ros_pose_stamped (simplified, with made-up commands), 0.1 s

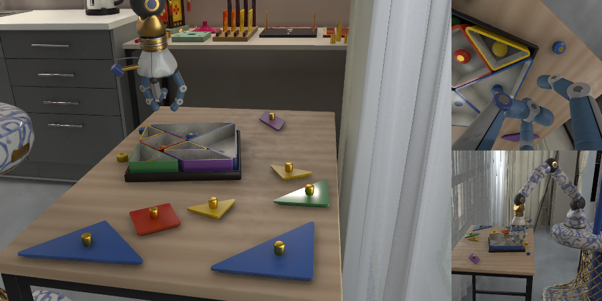R 465 261 85, -1 15 -99, -8 98 16, 35, tips 0 26 109, 22 12 146, -22 12 147. Base. Camera 830 -704 409, -20 90 -40, 98 20 -3
pose: {position: {x: 0.4647, y: 0.2609, z: 0.0847}, orientation: {x: 0.038, y: -0.996, z: -0.078, w: 0.002}}
gripper: {position: 0.0346}
thumb: {thumb_x: 0.0000, thumb_y: 0.0262, thumb_z: 0.1092}
index: {index_x: 0.0217, index_y: 0.0124, index_z: 0.1464}
middle: {middle_x: -0.0215, middle_y: 0.0123, middle_z: 0.1466}
base: {forward: 0.0000, left: 0.0000, turn_left: 0.000}

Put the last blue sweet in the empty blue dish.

pose: {position: {x: 0.4319, y: 0.2739, z: 0.0824}, orientation: {x: -0.044, y: -0.996, z: -0.078, w: -0.005}}
gripper: {position: 0.0347}
thumb: {thumb_x: 0.0000, thumb_y: 0.0260, thumb_z: 0.1092}
index: {index_x: 0.0218, index_y: 0.0125, index_z: 0.1465}
middle: {middle_x: -0.0214, middle_y: 0.0124, middle_z: 0.1466}
